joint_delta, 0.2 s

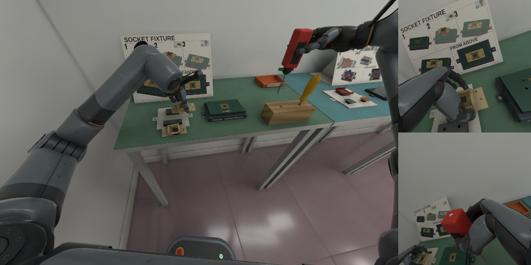R joints 57 61 -13 55 -66 77 -161, 661 -284 272, -8 90 -44, 100 7 -3, 36, tips 18 19 124, 26 71 125, 6 71 124, -15 71 121. L joints 54 47 -27 106 -139 97 -105, 600 103 73, 13 -24 -96, -89 -45 -1, 29, tips 17 -13 124, 26 -73 124, 6 -45 64, -14 -43 56. Torso joints 527. Base. Camera 130 6 402, 69 5 -73, 7 -100 0

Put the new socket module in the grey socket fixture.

R501501500501500501501485t503535489i498480494m500488495r500496499 L569470451441519514523485t502481498i498519495m500500500r500500500 B500500500
